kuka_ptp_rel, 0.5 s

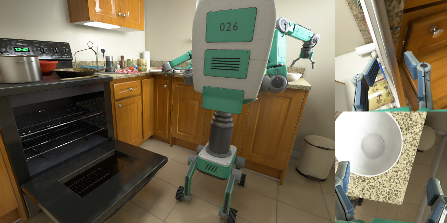R joints 161 -13 -41 96 37 -64 -47, 493 -441 1035, 34 0 -94, 0 -100 0, 116. L joints 123 1 -82 132 -38 83 -26, 348 709 926, 78 53 -32, -26 -18 -95, 46. Torso joints 97. Base. Camera -1214 -244 1105, 82 48 -32, 51 -86 2

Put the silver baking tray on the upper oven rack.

L: PTP_REL {A1 -0.66, A2 0.45, A3 1.24, A4 -1.59, A5 1.65, A6 -0.87, A7 0.12}
L: GRIP(42.3)
